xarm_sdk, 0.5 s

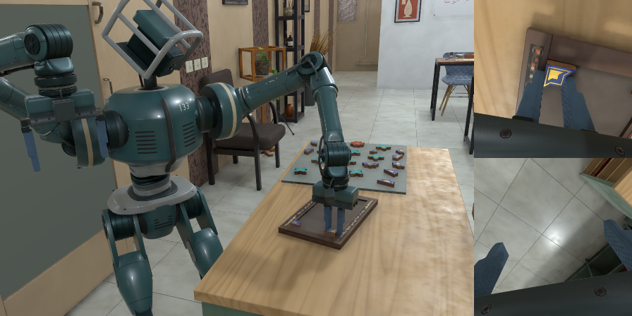R 412 -290 1153, 0 0 -100, 0 100 0, 110. L 467 324 835, 0 0 -100, -91 -42 0, 22. Base. Camera 1202 -369 1384, -83 46 -32, 50 87 -5
right.set_servo_cartesian([412.5, -290.4, 1153.5, 180.0, 0.0, -180.0])
right.set_gripper_position(850)
left.set_servo_cartesian([467.2, 324.2, 835.3, -179.8, 0.0, -65.0])
left.set_gripper_position(166)
base.move(0.0, 0.0, 0.0)

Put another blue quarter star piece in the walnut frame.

right.set_servo_cartesian([412.6, -290.6, 1153.7, 180.0, 0.0, -180.0])
left.set_servo_cartesian([467.6, 323.6, 831.5, -179.7, 0.0, -65.1])
left.set_gripper_position(282)
base.move(-0.1, -0.1, 0.0)
